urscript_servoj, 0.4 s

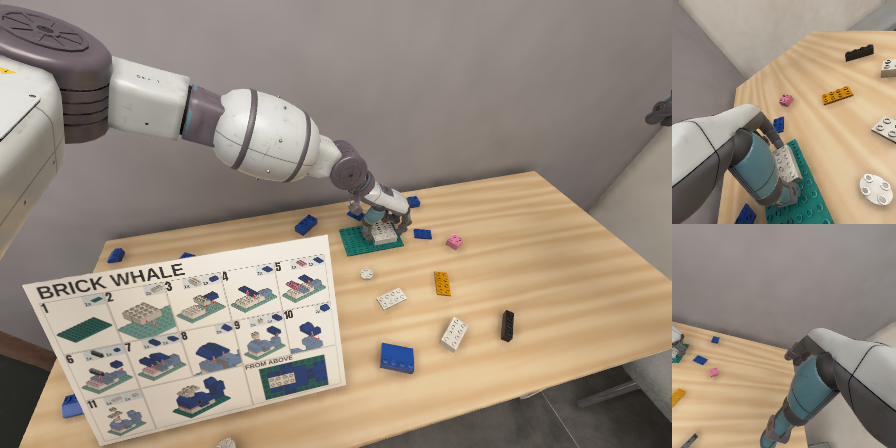R joints 90 69 -29 118 -109 95 -144, 655 -397 404, 0 0 -100, 100 0 0, 119, tips 21 -14 152, 30 130 154, 6 130 155. L joints 126 29 -123 94 99 -24 -7, 747 -20 32, 0 1 -100, -40 91 1, 43, tips 21 -15 153, 21 -101 154, 9 -55 79. Torso joints 403. Base. Head 11 46. Camera 226 15 595, 68 13 -72, 19 -98 0
servoj([1.5686, 1.2053, -0.5037, 2.0591, -1.9027, 1.6611, -2.5071]) # right
rq_move(0) # right
set_thumb([0.021, -0.014, 0.152]) # right
set_index([0.030, 0.130, 0.154]) # right
set_middle([0.006, 0.130, 0.155]) # right
servoj([2.2041, 0.5064, -2.1446, 1.6473, 1.7203, -0.4105, -0.1254]) # left
rq_move(163) # left
set_thumb([0.021, -0.015, 0.153]) # left
set_index([0.021, -0.101, 0.154]) # left
set_middle([0.009, -0.055, 0.079]) # left
set_torso([0.403])
set_base([0.000, 0.000, 0.0000])
set_head([0.1886, 0.8068])

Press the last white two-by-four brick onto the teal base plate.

servoj([1.5680, 1.2061, -0.5033, 2.0600, -1.9023, 1.6608, -2.5066]) # right
servoj([2.2148, 0.5116, -2.1407, 1.6583, 1.7194, -0.4189, -0.1182]) # left
rq_move(157) # left
set_thumb([0.021, -0.014, 0.153]) # left
set_index([0.021, -0.103, 0.154]) # left
set_middle([0.009, -0.055, 0.092]) # left
set_base([0.000, 0.000, 0.0002])
set_head([0.1863, 0.8084])
